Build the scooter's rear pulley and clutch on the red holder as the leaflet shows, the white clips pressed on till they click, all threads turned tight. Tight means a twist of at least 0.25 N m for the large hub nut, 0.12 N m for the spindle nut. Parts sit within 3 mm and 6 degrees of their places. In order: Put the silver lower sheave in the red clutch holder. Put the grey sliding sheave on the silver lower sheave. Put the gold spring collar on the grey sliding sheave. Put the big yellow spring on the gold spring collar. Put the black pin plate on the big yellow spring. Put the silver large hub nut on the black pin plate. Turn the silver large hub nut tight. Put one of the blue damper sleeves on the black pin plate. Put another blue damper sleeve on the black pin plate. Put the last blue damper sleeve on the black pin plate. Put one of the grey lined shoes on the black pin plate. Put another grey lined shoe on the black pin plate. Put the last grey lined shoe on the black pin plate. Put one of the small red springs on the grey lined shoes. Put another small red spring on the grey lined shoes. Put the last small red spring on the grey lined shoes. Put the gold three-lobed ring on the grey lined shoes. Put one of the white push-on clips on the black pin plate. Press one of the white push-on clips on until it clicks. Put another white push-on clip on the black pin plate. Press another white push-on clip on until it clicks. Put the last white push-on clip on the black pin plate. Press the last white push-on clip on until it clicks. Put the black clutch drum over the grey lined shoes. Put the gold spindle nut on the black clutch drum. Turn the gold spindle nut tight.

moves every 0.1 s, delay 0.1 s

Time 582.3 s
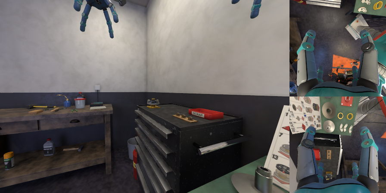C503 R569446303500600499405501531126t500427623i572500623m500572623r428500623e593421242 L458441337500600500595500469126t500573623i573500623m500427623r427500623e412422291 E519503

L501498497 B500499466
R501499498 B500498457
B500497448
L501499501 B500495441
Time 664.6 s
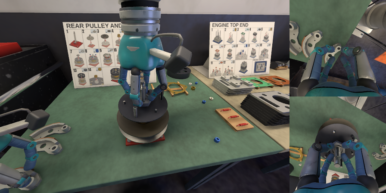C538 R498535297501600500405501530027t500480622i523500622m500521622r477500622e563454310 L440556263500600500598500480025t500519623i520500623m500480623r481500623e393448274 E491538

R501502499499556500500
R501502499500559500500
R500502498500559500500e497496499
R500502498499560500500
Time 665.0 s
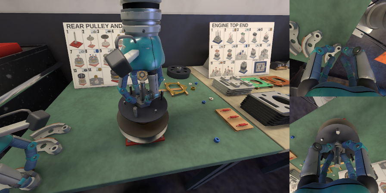C538 R499535297500600500458500591027t500480622i523500623m500521622r477500622e563453310 L440556263500600500598500480025t500519623i520500623m500480623r481500623e393449274 E491538

R500502498499560500500
R500502498499559500500
R499502498499559500500
R499502498499559500500e496497499
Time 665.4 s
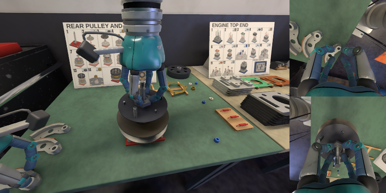C538 R499535297500600500544500590027t500480622i523500623m500521622r477500622e563451310 L440556263500600500598500480025t500519623i520500623m500480623r481500623e393449274 E491538

R499502499500560500500
R499502499500560500500
R499502499499559501500
R499502499499560501500
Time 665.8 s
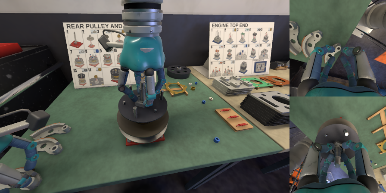C538 R499535297500600500597500523027t500480622i523500623m500521622r477500622e562449309 L440556263500600500598500480025t500519623i520500623m500480623r481500623e393449274 E491538

R498502500500560500500e496496499
R498502500500560500500
R499502500500559501500
R499502500500560501500e495495498
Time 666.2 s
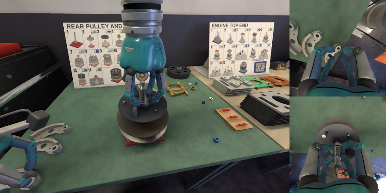C538 R499536297500600501579500438027t500480622i523500623m500521622r477500622e561448309 L440556263500600500598500480025t500519623i520500623m500480623r481500623e393449274 E491538

R499502501500560500500
R499502501500560500500
R499502501500559501500
R500502501500560501500
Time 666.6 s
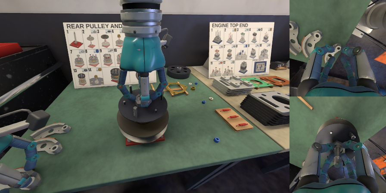C538 R499535297500600501501501400027t500480622i523500623m500521622r477500622e559445308 L440556263500600500598500480025t500519623i520500623m500480623r481500623e393449274 E491538

R500502501500558500500e493493497
R500502501500549500500
R500502501500538500500
R501502501500528500500
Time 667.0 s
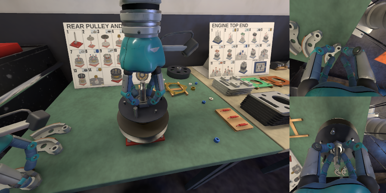C538 R498536297501600500431501428027t500480622i523500623m500521622r477500622e557442307 L440556263500600500598500480025t500519623i520500623m500480623r481500623e393449274 E491538

R501502501500520500500
R501502500500511500500
R501502500500504500500
hold
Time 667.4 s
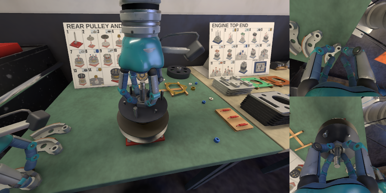C538 R498536297501600500415501447027t500480622i523500623m500521622r477500622e557441306 L440556263500600500598500480025t500519623i520500623m500480623r481500623e393449274 E491538

hold
R501496500t500517491i473500485m500476486r528500485
R501491500500498500500t500508496i485500493m500487494r516500493
R501489500501490500500t500496500i499500499m500502500r500500499
R500489500501479501500t500492501i505500500m500508501r494500500
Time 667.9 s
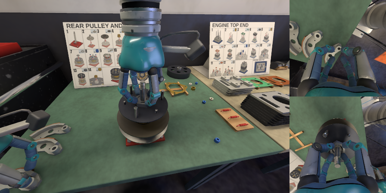C538 R499535296501600500415501447027t500480622i523500623m500521622r477500623e557441306 L441556263500600499598500480025t500519623i520500623m500480623r481500623e394449274 E491538

R500494499500464500500
R500498499500451500500
R500499500500445500500i504500501
R501499499500442500500
